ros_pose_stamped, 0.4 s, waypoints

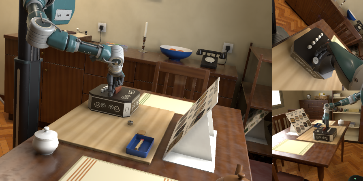R 484 -90 881, 1 -1 -100, -36 93 -1, 29, tips 15 24 125, 24 69 126, 6 67 125, -10 40 66, -21 39 59. Base. Camera 1115 -1373 1321, -35 89 -28, 91 40 13
pose: {position: {x: 0.4839, y: -0.0901, z: 0.8808}, orientation: {x: -0.181, y: 0.983, z: -0.004, w: 0.002}}
gripper: {position: 0.0293}
thumb: {thumb_x: 0.0146, thumb_y: 0.0239, thumb_z: 0.1249}
index: {index_x: 0.0238, index_y: 0.0693, index_z: 0.1257}
middle: {middle_x: 0.0058, middle_y: 0.0671, middle_z: 0.1251}
ring: {ring_x: -0.0097, ring_y: 0.0398, ring_z: 0.0660}
little: {little_x: -0.0210, little_y: 0.0392, little_z: 0.0594}
base: {forward: 0.0000, left: 0.0000, turn_left: 0.000}

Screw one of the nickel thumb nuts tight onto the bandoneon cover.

pose: {position: {x: 0.4813, y: -0.0891, z: 0.8768}, orientation: {x: -0.620, y: 0.784, z: -0.003, w: -0.001}}
gripper: {position: 0.0241}
thumb: {thumb_x: 0.0146, thumb_y: 0.0299, thumb_z: 0.1249}
index: {index_x: 0.0238, index_y: 0.0643, index_z: 0.1257}
middle: {middle_x: 0.0061, middle_y: 0.0647, middle_z: 0.1254}
ring: {ring_x: -0.0098, ring_y: 0.0407, ring_z: 0.0650}
little: {little_x: -0.0208, little_y: 0.0389, little_z: 0.0595}
base: {forward: 0.0005, left: -0.0004, turn_left: 0.001}
